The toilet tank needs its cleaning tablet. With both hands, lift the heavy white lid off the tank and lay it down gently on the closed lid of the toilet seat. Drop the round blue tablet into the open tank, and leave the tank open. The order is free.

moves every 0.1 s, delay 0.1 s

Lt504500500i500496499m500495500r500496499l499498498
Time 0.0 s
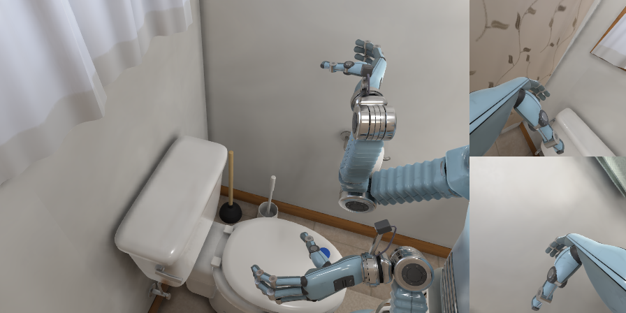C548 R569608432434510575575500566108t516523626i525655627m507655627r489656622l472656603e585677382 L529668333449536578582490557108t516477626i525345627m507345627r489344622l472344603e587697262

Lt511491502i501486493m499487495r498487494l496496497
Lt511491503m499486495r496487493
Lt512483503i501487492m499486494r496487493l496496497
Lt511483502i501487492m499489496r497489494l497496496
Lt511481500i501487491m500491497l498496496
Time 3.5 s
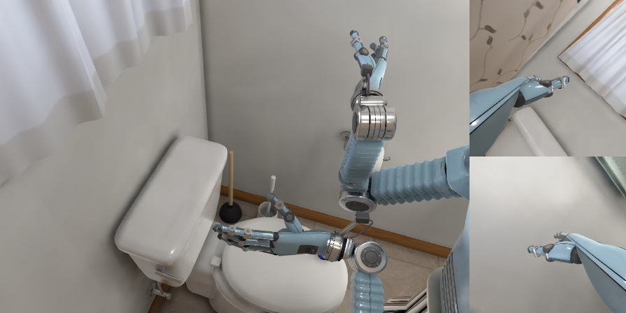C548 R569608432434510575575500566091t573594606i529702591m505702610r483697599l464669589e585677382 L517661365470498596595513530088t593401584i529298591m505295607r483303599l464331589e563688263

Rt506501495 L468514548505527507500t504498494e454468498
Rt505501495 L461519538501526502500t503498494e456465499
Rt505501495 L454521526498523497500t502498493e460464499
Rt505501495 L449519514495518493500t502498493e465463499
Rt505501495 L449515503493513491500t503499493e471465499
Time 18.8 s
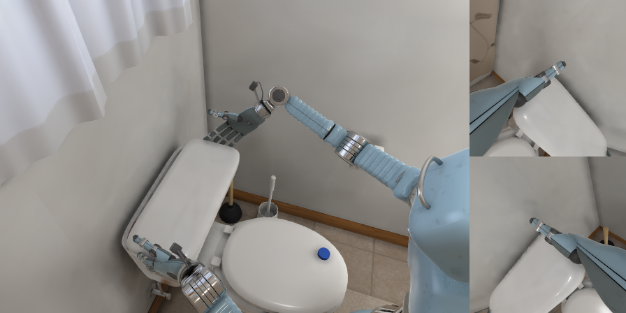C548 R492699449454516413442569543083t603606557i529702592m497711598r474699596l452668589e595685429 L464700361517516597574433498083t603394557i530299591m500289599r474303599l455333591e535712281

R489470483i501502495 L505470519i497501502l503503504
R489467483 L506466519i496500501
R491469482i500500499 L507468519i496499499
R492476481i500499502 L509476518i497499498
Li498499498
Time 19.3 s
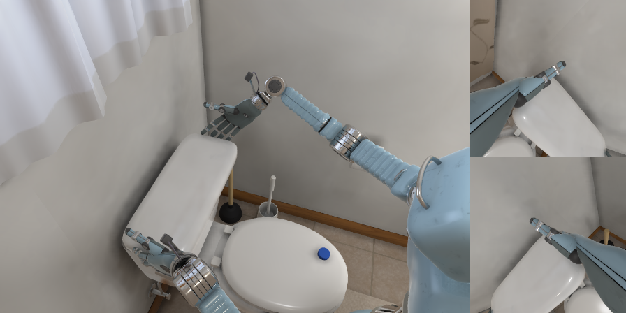C548 R489691450454516413443571542084t603606557i529703588m495711597r473699596l452668589e591679429 L461692362517515597573431498083t603394557i527298591m498289599r473303599l454333591e530706283

L511486517510508501500i501499498
Li503500499
Li504500501
Li502501501
R499486480 L515486516
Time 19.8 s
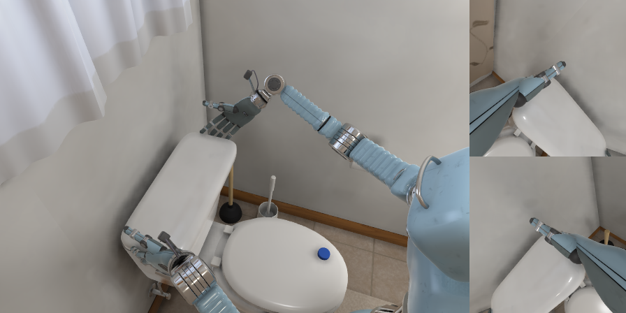C548 R489691450454516413443571542084t603606557i529702590m495711597r473699596l452668589e591679429 L460692362518516597572431498084t603394557i530297589m498289599r473303599l454333591e530706283

R512485479 L528485515i499501501
R526484478 L543483514
R537482477 L554481513
R541480474 L557479510
R539475465e537513501 L554476500
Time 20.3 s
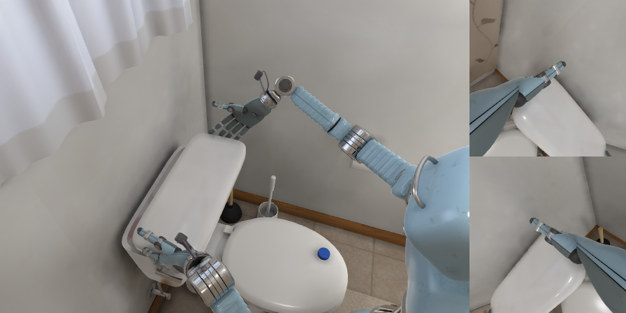C548 R502689448454516413444571543084t603606557i529702590m495712597r473700596l452668588e608684432 L474691360517516597573431499083t603394557i529298591m498289599r473303599l454333591e536713281

R534474455 L549474490
R532477450 L548477484e514514488
R533484450 L549484483
R533499454 L549500488
R532516461 L546516496
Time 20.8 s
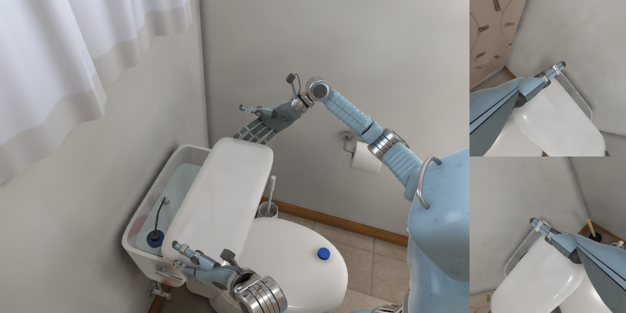C548 R523685433454516413443570543084t603606557i529702590m495712597r473700595l452669588e630689430 L495686346516516597573432499083t603394557i529298591m498289599r473303599l454333591e543719272

R527529470 L541528504
R520535476492492507500 L535534509511508501500i499500500
R514539478 L529538512e560523474
R510541480 L525540514e554515469
R508542481 L523541516i499500502e552511477
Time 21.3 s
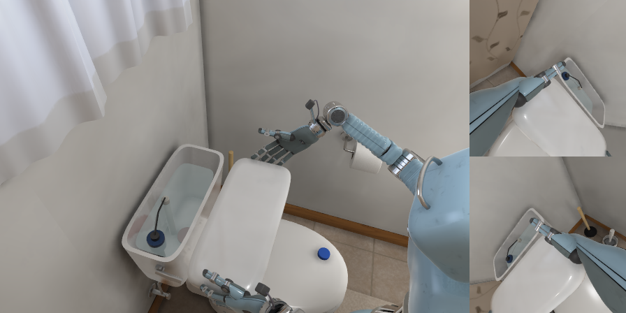C548 R537707428454516413443570543084t603606557i529702590m495712597r473700595l452669588e644703419 L509708341516516597573432499083t603394557i529298590m498289599r473303599l454333591e569732258

R506543483 L522541517i499501503
R504543484 L520540518
R503542484492493506500 L518539519i500499498
R502542484 L517539520i501497494
R500540484 L516536520i502497494
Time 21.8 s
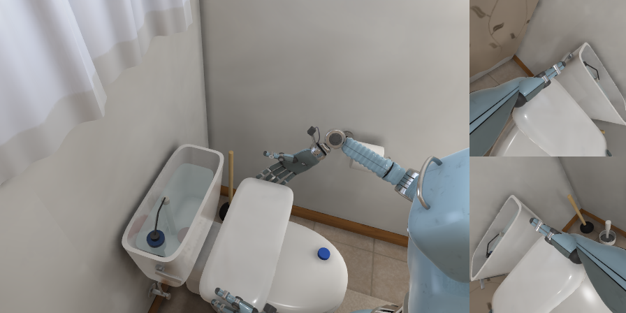C548 R542734429455515412442570542084t603606557i529702590m495712597r473700595l452668588e647712409 L515737341517516597573432498084t603394557i528297590m498289599r473303599l454333591e592734253

R498533484 L514529520i501498496
R496526483 L512522520i500502503
R495519483 L510515520i499503505
R495516482 L510510519
R494511482 L509505519
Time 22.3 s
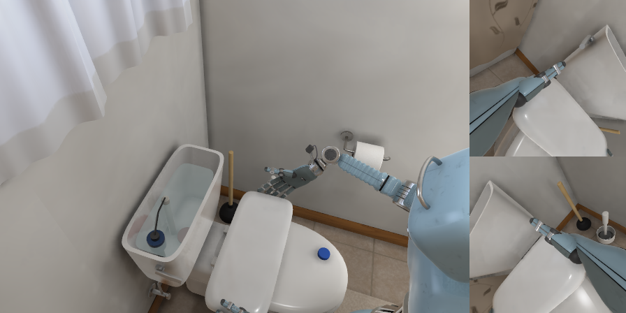C548 R544754430455515412442570542084t603606557i529702590m495712597r473700595l452668588e645717404 L517757342517516597573432498084t603394557i529297589m498289598r472303599l454334591e599734252

R493508482 L508503519i500501501
R493506482 L507501520
R493505482 L507500519
R493504482 L507499519i500501502
R493504482 L507499519i499501502
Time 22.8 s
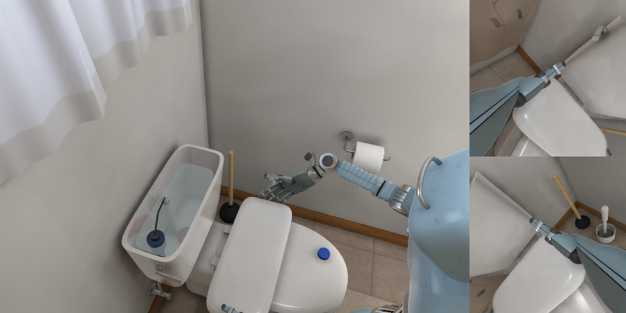C548 R544762430455515412442570542084t603606557i529702590m495712597r473700595l452668588e642719403 L517764342517515597573432498083t603394557i529298590m499289599r473304600l454334591e600734252

L508498519
Ri499500501 Li498500501
R493498481 Li497500501
L508496520i497500501m502516517
Li498501500
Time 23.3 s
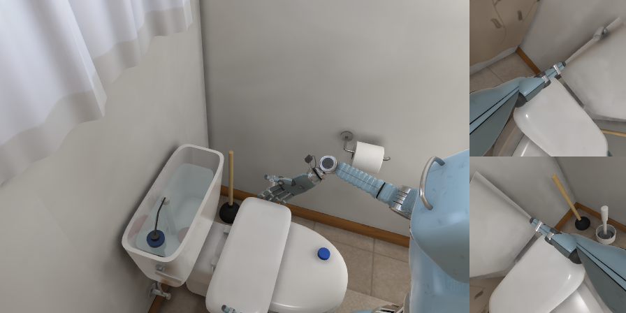C548 R544763430454516413442568544083t603606557i529702590m497711598r475699597l453668589e642720402 L517765342516516597575433499083t603394557i528298591m501291601r475306603l457335593e600734253

R493499484491494504500i500500499 L507496518509507498500i500498495
R492502492494497503500i500501497 L502499513506504499500i502497494e486499493
R491505501497500502500i500501498 L495503506503501500500i503499497e486499492
R491507510500503501500i500500501r502492509l500498503 L489505498501498501500i502502503e485499489
R493503515502504500500i500499502 L486501492499496502500r502502502e486499487
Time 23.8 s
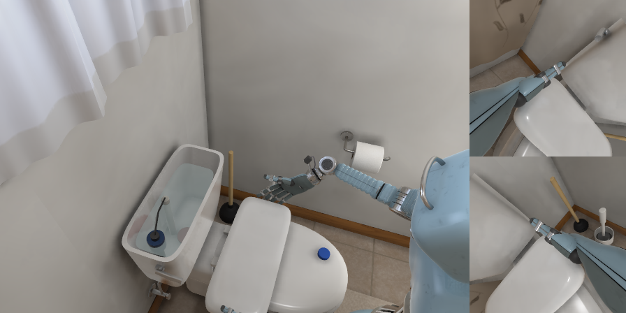C548 R543765433450519415444568548079t603606557i529703588m498702609r476691606l455665593e641720402 L515767341511519597575434504080t603394557i529296587m502298610r476312609l458337596e599734253

R497484513502503500500 L489483492499497502500i500501503r500500501e490499490
R500470509502503499500 L495467494500499501500
R503476502505505496500e514494501 L498467495500500500500
R505489497509507492500e516497497 L498473495
R506495494511508490500e515498496 L498476496
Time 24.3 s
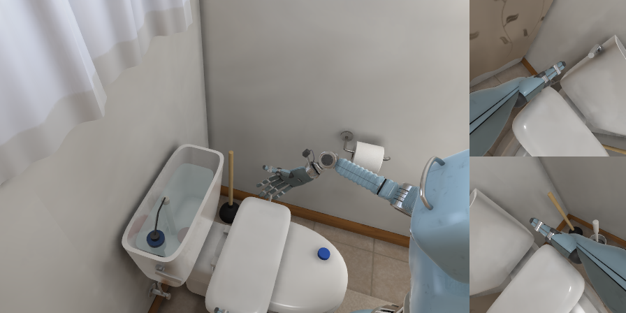C548 R542758438444529422453566559075t603606557i529702591m499695616r477688609l454664594e646718403 L510756338506522597576436510075t603394557i529298590m503306618r476312611l458337596e596733251

R506495493511508490500 L499476496
R507495492511508491500 L499475496
R508496491511508492500 L499478496
R510497490512508492500 L499487498
R511498488513508492500
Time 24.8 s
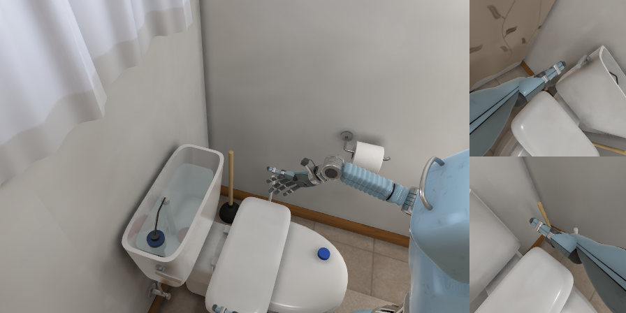C548 R546757435441555441476557578075t603606557i529702590m499695616r477688609l454664594e651719398 L510744336506522597576436509075t603394557i529298590m503306618r476312611l458337596e593734251

R513499486513508492500
R516500484513507492500
R519501481513507493500
R522502478514506494500
R528504473515506495500
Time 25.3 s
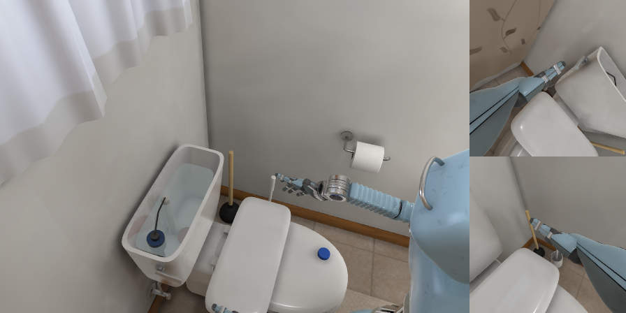C548 R555758428443575468496537593075t603606557i529702590m499695616r477688609l454664594e656724384 L510744336507522597576436509075t603394557i529298590m503306618r476312611l458337596e593734250

R533505469515505496500e526499456
R536506467513503497500e533491455
R538507466511502498500e536483453
R540507466510500499500e539475457
R541507466508498500500e541467472
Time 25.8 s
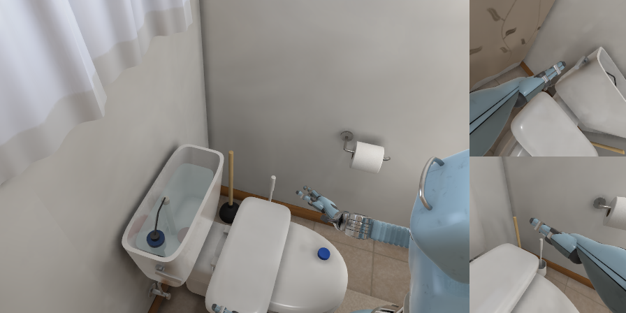C548 R574760412445584494505511599075t603606557i529702590m499695616r477688609l454664594e673718359 L510744336507522597576436509075t603394557i529298590m503306618r476312611l458337596e593733250

R541508467506497500500e540462477
R542508468505497501500e535459473
R542508469504496501500e531457471
R538507472502495501500e524460476
R523505483e513476487
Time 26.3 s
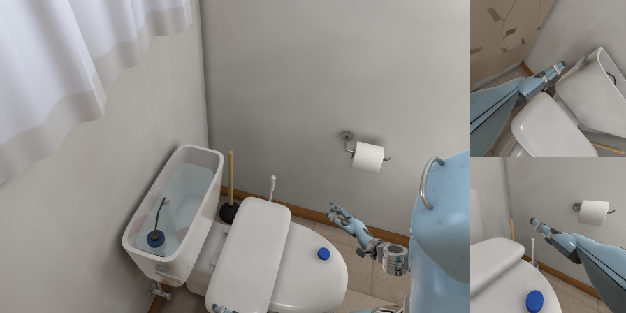C548 R596763395444583500500499600075t603606557i529702590m499695616r477688609l454664594e691696345 L510744336507522597576436509075t603394557i529298590m503306618r476312611l458337596e593733250

R508502494e504492497
Re501499501
R500500500 L500499500
R500500500500500500500t500499500i500499501
Rt502488513i497493509m500488508r500497503
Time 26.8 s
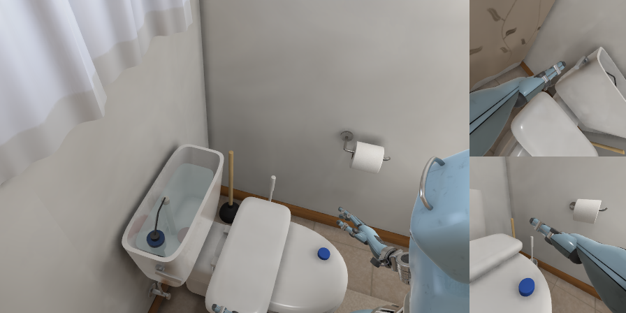C548 R599764393444583499498499600075t603606557i529702591m499695616r477688609l454664594e692694344 L510744336507522597576436509075t603394557i529298590m503306618r476312611l458337596e593733250

Rt494466538i492479523m503440520r503470517l504488511
Rt472447556i489466530m506398500r510406513l515449523
Rt439440554i491465525m507396463r512385473l525410501
Rt423453534i495474515m504437452r509416447l520415461
Rt445469512i498487506r504467455l520455446
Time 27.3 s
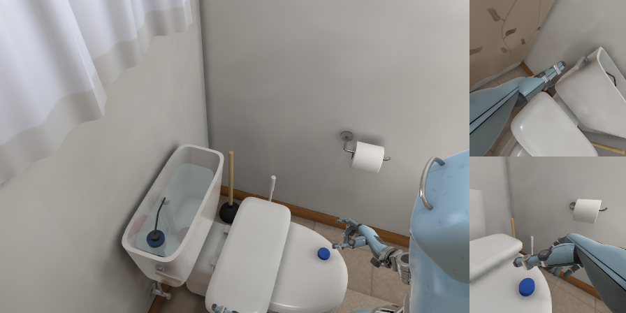C548 R599764392444583499498499600062t549539627i517660625m506574597r490569594l474570598e692694344 L510744336507522597576436509075t603394557i529298590m503306618r476312611l458337596e593733250

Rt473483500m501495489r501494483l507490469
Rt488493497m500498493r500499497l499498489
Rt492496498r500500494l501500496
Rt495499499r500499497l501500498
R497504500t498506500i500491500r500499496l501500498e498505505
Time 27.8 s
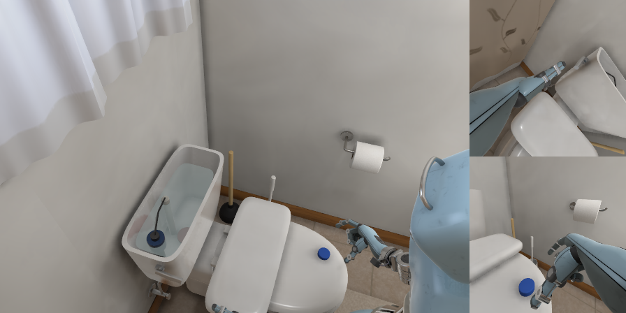C548 R600764393444583499498499600072t517523627i516656627m507569582r491563573l479560563e692694344 L510744336507522597576436509075t603394557i529298590m503306618r476312611l458337596e593733250

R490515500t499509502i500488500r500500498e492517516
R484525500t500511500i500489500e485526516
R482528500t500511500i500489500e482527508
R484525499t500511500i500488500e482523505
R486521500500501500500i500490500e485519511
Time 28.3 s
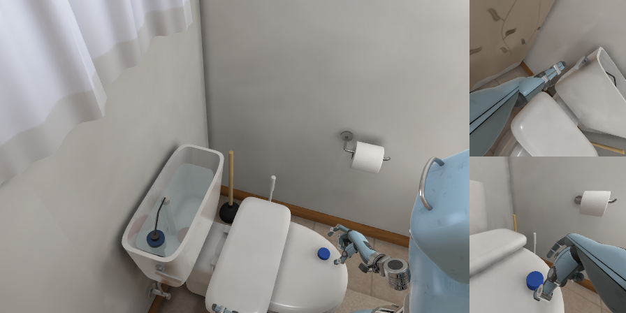C548 R592776392444583500498499600048t516538629i516637628m507569582r491563572l479560562e685706350 L510744336507522597576436509075t603394557i529298590m503306618r476312611l458337596e593734251

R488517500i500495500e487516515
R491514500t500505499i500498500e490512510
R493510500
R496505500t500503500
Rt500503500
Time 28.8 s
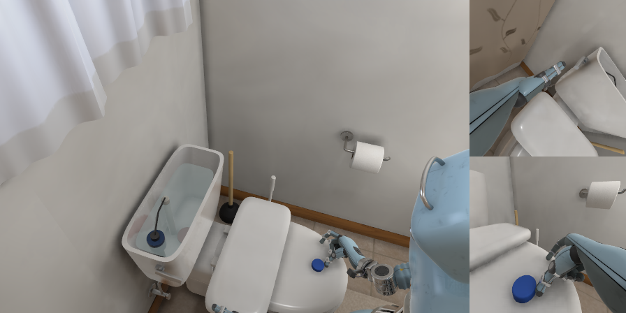C548 R587783393444583500499499600039t516544628i516631628m507569582r491563572l479560562e680712354 L510744336507522597576436509075t603394557i529298590m503306618r476312611l458337596e593733250

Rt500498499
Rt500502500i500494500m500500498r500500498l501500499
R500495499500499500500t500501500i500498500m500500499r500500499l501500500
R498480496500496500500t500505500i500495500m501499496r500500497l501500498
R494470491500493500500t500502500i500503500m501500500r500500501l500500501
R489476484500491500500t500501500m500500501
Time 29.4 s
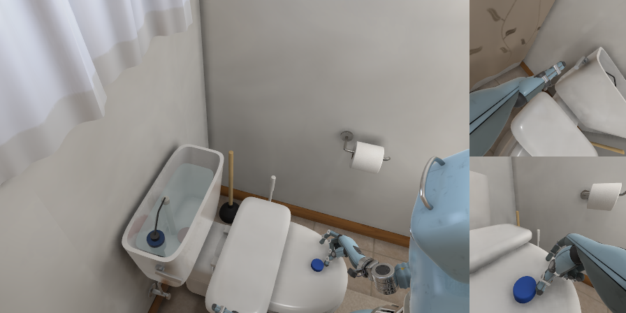C548 R587777391444583498495499600035t516547628i516627628m507569580r491563570l480560561e683709354 L510744336507522597576436509075t603394557i529298590m503306618r476312611l458337596e593733251

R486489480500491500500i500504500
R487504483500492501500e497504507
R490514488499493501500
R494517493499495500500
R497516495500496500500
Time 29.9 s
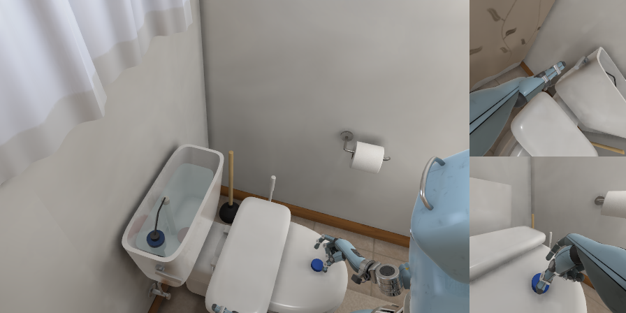C548 R580777383445583489481500598037t517547628i516631628m507569582r491563572l479560563e681710357 L510744336507522597576436509075t603394557i529298590m503306618r476312611l458337596e593733250

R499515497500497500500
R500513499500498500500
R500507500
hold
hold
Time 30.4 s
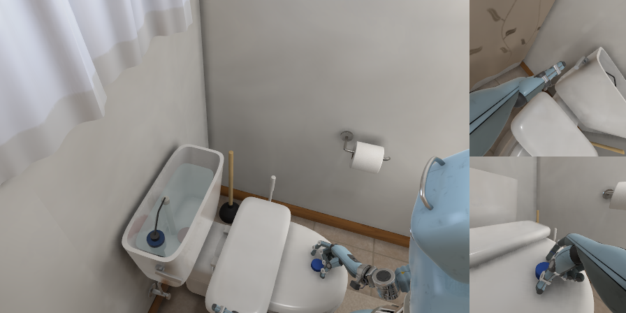C548 R580783382445583487477500597037t517547628i516631628m507569582r491563572l479560563e680712358 L510744336507522597576436509075t603394557i529298590m503306618r476312611l458337596e593733251

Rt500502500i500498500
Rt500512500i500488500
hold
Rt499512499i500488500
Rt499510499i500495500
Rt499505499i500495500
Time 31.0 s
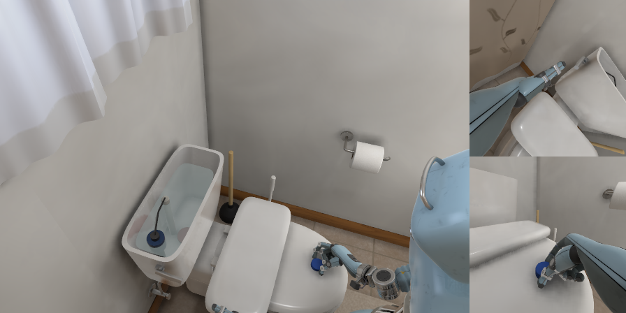C548 R580783382445583487477500597017t517559627i516617628m507570582r491563572l479560563e680712358 L510744336507522597576436509075t603394557i529298590m503306618r476312611l458337596e593733251

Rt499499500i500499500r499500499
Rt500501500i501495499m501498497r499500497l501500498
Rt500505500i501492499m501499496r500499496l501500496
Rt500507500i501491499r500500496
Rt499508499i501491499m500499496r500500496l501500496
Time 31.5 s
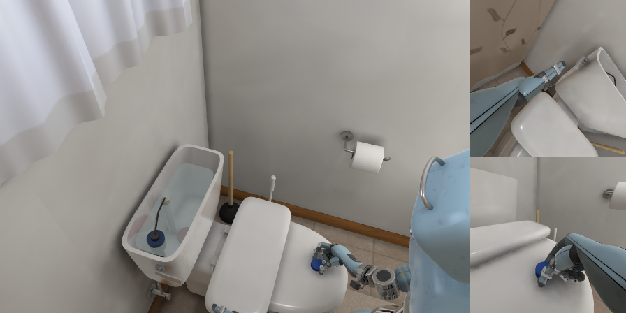C548 R580783382445583487477500597016t517560628i516615627m507570581r491562569l479560559e680712358 L510744336507522597576436509075t603394557i529298590m503306618r476312611l458337596e593733250

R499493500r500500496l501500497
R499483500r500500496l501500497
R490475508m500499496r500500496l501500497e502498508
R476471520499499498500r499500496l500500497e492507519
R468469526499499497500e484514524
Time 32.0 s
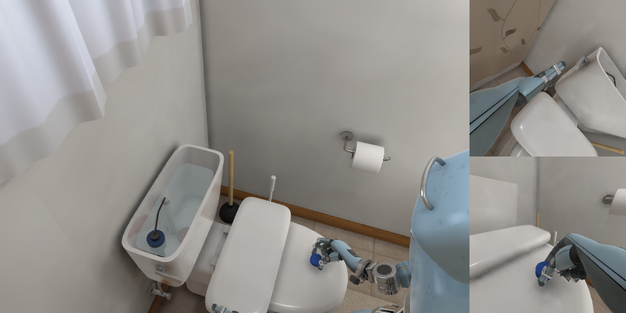C548 R575774386446583487476500597015t517561627i517615627m506570580r491562563l479561554e680712361 L510744336507522597576436509075t603394557i529298590m503306618r476312611l458337596e593733250

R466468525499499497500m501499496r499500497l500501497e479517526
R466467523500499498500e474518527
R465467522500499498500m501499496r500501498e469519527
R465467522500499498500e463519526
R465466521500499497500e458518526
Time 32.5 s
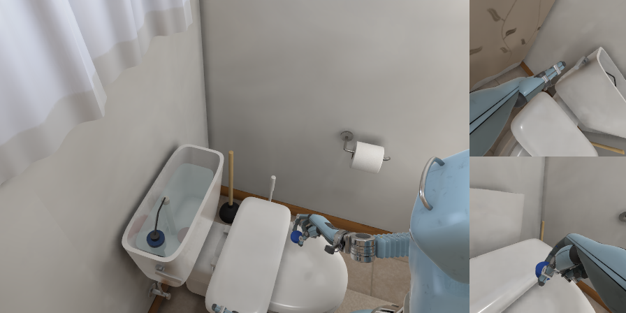C548 R556756398451585484475503597014t517561627i517616627m507569579r491562560l479562552e664722376 L510744336507522597576436509075t603394557i529298590m503306618r476312611l458337596e593734251

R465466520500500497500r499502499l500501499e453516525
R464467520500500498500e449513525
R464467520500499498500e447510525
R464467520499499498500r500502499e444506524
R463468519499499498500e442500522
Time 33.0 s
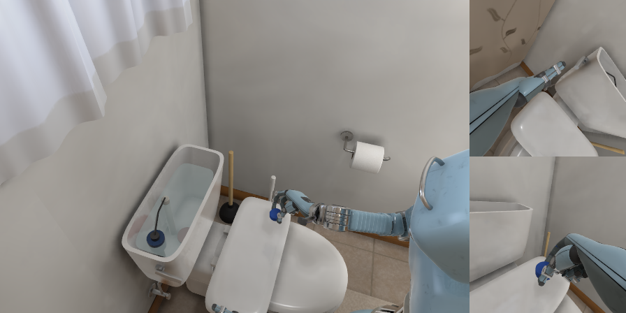C548 R537738409455588482474506596014t517561627i517616627m507569579r490563559l478563551e636728390 L510744336507522597576436509075t603394557i529298590m503306618r476312611l458337596e593734251

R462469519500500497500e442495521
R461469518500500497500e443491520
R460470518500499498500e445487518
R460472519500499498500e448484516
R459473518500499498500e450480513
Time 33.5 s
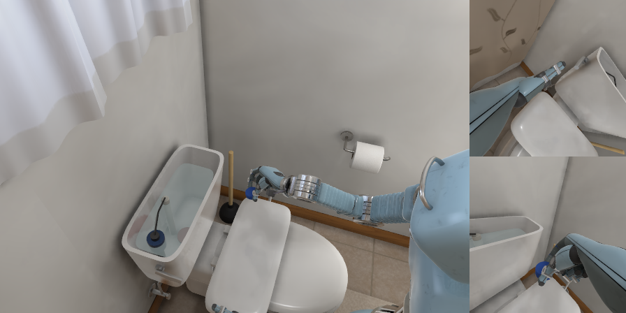C548 R515722419460590481473508596014t517561627i517616627m507569579r490565558l478563551e605723400 L510744336507522597576436509075t603394557i529298590m503306618r476312611l458337596e593734251

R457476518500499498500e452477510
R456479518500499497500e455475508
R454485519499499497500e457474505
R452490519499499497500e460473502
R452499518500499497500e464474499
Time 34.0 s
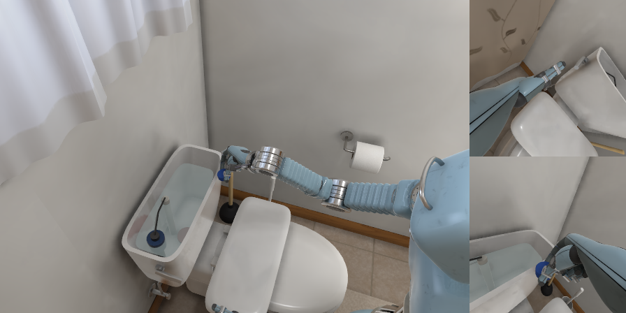C548 R491713429467592478471513595014t517561627i517616627m507569579r490565558l478563551e580708404 L510744336507522597576436509075t603394557i529298590m503306618r476312611l458337596e593734251

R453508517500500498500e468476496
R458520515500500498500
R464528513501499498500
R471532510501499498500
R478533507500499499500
